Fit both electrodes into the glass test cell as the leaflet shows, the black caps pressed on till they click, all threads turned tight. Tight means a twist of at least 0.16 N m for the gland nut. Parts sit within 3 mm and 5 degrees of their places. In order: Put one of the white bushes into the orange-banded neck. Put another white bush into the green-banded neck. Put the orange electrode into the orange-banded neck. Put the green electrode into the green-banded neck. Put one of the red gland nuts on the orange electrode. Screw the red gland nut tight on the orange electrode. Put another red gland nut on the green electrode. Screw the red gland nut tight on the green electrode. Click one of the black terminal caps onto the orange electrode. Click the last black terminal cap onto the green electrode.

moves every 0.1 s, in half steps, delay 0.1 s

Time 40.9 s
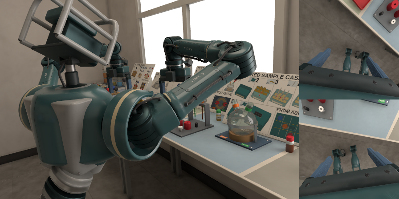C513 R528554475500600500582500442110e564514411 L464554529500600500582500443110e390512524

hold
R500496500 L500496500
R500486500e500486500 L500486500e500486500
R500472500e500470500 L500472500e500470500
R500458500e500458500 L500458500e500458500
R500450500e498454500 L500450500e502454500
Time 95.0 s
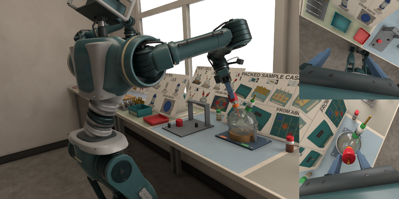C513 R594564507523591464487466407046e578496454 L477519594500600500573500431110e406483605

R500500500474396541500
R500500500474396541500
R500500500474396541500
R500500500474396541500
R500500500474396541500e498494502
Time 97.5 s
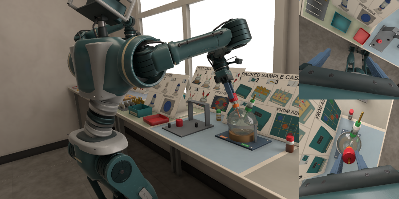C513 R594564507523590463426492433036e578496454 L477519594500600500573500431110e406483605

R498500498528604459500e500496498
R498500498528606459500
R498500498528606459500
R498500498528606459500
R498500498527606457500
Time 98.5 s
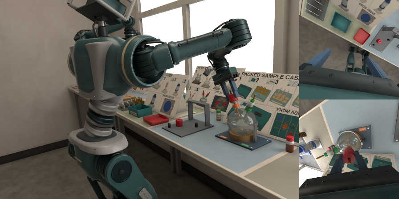C513 R594564507523590464469542586036e578496454 L477519594500600500573500431110e406483605

R498500498528606459500e500496498
R498502498528606459500
R498502498528606459500
R498502498528606459500
R498502498528606459500e500498498
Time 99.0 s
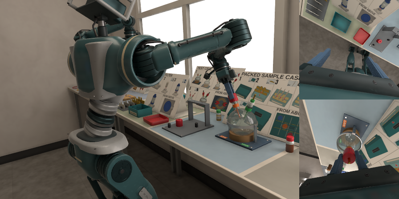C513 R594564507523590464564514576036e578497454 L477519594500600500573500431110e406483605

R498502500528606459500
R498502500522584468500
R498500500512542483500
R498500500505512495500
hold
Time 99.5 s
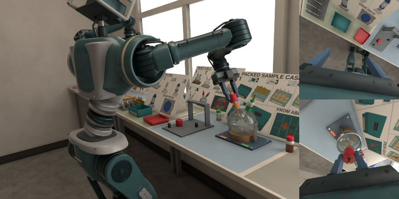C513 R594564507523590464595488529036e578496454 L477519594500600500573500431110e406483605

hold
R498500500502500500510
hold
hold
hold
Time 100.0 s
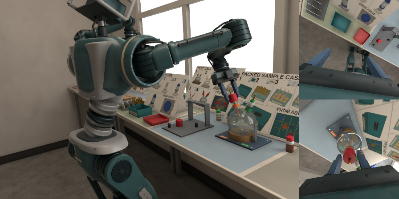C513 R594564507523591464595487529046e578496454 L477519594500600500573500431110e406483605

R500500500494476510500
R500500500485436526500
R500500500478406538500
R502500500474396541500
R500500500474396541500e498496502
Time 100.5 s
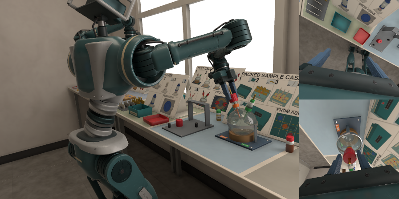C513 R594564507523591464556518581046e578497454 L477519594500600500573500431110e406483605

R500500500474396541500
R500500500474394541500
R500500500475394543500
R500500500475394543500
R500500500474396541500e500496498
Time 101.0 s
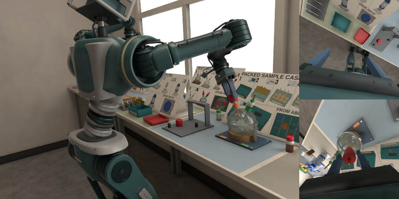C513 R594564507522591464460542581046e578497454 L477519594500600500573500431110e406483605

R500500500474394541500
R500500500476396540500
R500500500475396543500
R500500500474396541500
R500500502474394541500e498494502
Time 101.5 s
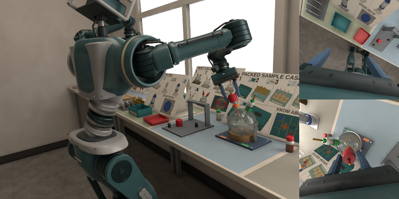C513 R594564507523590464403525502046e578497454 L477519594500600500573500431110e406483605

R500500500475394543500
R500498500475396543500
R500500498474396541500
R500500500474394541500
R500500500475394543500
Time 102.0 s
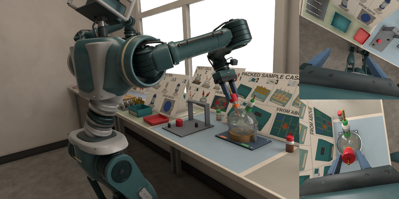C513 R594564507523590464441483421046e578497454 L477519594500600500573500431110e406483605

R500500500475396543500e500498498
R500500500474396541500
R500500502474394541500
R500500500475394543500
R500500500475394543500e500498498
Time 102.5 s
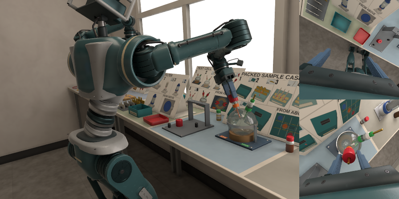C513 R594564507523591464528459413046e578497454 L477519594500600500573500431110e406483605

R500500500474396541500
R500500500474394541500
R500500500474394541500
R500500500481418533500
R500500500489458517500
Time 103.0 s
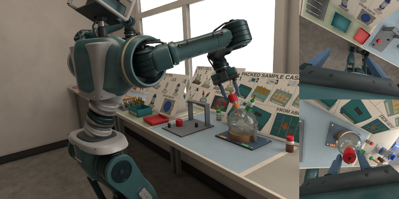C513 R594564507523591464593469480046e578497454 L477519594500600500573500431110e406483605

R500500500497488505500
hold
R500500500500500500460
R500500500500500500460
R500500500500500500460
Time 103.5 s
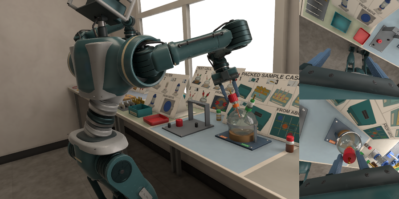C513 R594564507523591464594471486037e578497454 L477519594500600500573500431110e406483605

hold
R498500500506524490500e498492502
R498500500515564476500
R498500500523594464500
R498500500526604459500
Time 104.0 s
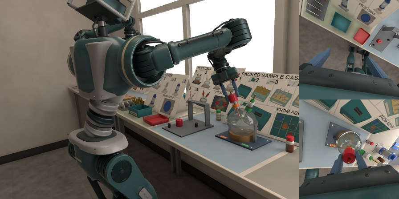C513 R594564507523590464570459442036e578496454 L477519594500600500573500431110e406483605

R498500500526604459500
R498500500526606459500e500498498
R498500500526606459500
R498500500526604459500
R500500500528604459500e500498498
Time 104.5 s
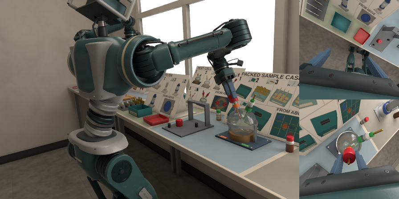C513 R594564507523590464487466407036e578497454 L477519594500600500573500431110e406483605

R500500500528604461500
R500500500528606459500
R500500498528606459500
R498500498528606459500e499496496
R498500498528604459500
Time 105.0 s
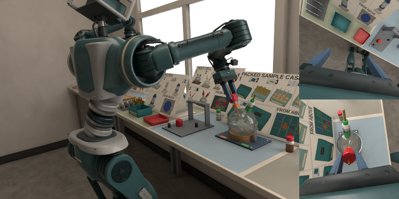C513 R594564507522591464407509464036e578497454 L477519594500600500573500431110e406483605

R498500498525604457500
R498500498526604459500
R498500498526604459500
R498500498526606459500e500498498
R498500498526606459500
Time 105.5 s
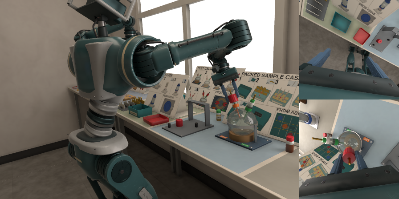C513 R594564507523591464427540555036e578497454 L477519594500600500573500431110e406483605

R498500498526606459500
R498500498526606459500
R498500498526604459500e500496498
R498500498526606459500
R498500498526604461500
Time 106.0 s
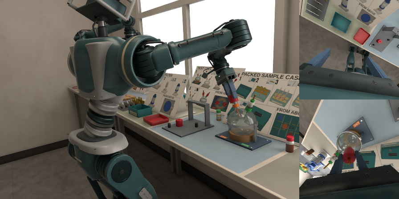C513 R594564507523590464509535593036e578496454 L477519594500600500573500431110e406483605

R496500499526604459500
R496500499528604459500e499496496
R498500500528606459500
R498500500528604459500
R498500500522582468500
